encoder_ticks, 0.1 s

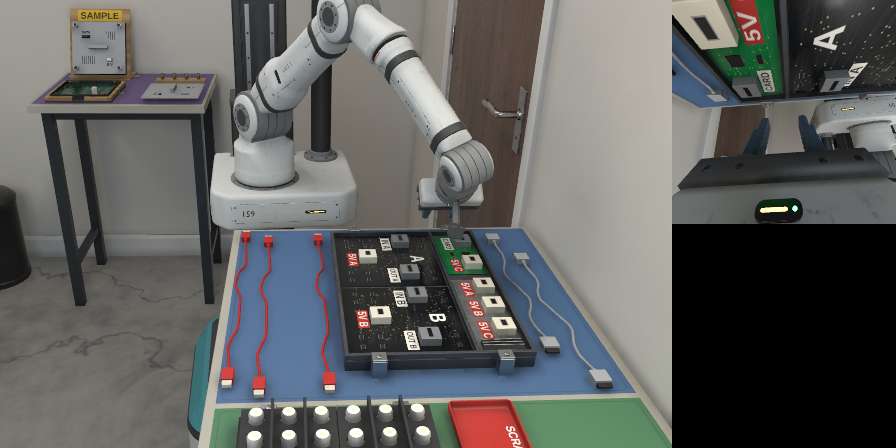R joints -31 44 84 24 92 26, 429 330 908, -71 4 -70, -5 -100 -1, 41. Torso joints 430. Base. Camera 1584 -26 1460, -89 12 -44, 12 99 2
1692,2546,3009,2319,3092,2344,41,430,0,0,2048

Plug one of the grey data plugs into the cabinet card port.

1640,2632,2891,2384,3137,2404,41,430,0,0,2048
